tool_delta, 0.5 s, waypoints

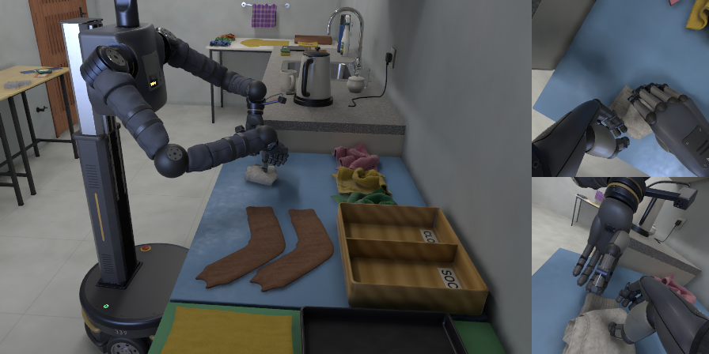R 22 629 1408, -10 96 27, 43 -21 88, 36, tips 15 22 125, 21 73 125, 4 73 125, -13 72 122, -28 74 109. L -34 582 1427, -25 52 -82, -25 -85 -46, 6, tips 15 -37 125, 21 -57 125, 4 -57 125, -13 -58 121, -28 -60 109. Base. Camera 670, 1 43 90, 100 -2 0

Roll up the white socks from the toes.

R500500500500500500501t500499499i500500500m500500500r500500500l500500500 L508501528501497499501t500500500i500499500m500500500r500499500 B500500500
